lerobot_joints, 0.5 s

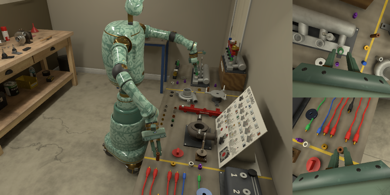R joints 77 75 -107 48 -111 36 -138, 420 -808 58, 31 -53 -79, -86 -52 1, 16. L joints 80 30 -82 88 94 -100 92, 564 148 118, 26 1 -96, 5 -100 0, 34. Torso joints 373. Base. Camera 548 -1608 851, -20 84 -50, 97 23 0
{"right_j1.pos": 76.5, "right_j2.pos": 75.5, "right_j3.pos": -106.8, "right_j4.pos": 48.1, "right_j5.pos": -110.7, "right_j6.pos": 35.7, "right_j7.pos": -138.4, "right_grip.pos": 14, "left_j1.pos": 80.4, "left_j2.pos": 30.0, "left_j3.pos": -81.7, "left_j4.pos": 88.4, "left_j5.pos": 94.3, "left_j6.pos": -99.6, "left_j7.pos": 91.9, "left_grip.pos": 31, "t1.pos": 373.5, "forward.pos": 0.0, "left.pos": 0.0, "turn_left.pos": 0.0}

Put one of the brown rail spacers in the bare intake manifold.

{"right_j1.pos": 85.6, "right_j2.pos": 87.4, "right_j3.pos": -104.5, "right_j4.pos": 84.9, "right_j5.pos": -140.5, "right_j6.pos": 52.0, "right_j7.pos": -125.2, "right_grip.pos": 0, "left_j1.pos": 76.5, "left_j2.pos": 33.6, "left_j3.pos": -88.8, "left_j4.pos": 113.8, "left_j5.pos": 85.2, "left_j6.pos": -103.2, "left_j7.pos": 116.0, "left_grip.pos": 31, "t1.pos": 373.5, "forward.pos": 0.0, "left.pos": 0.0, "turn_left.pos": 0.0}
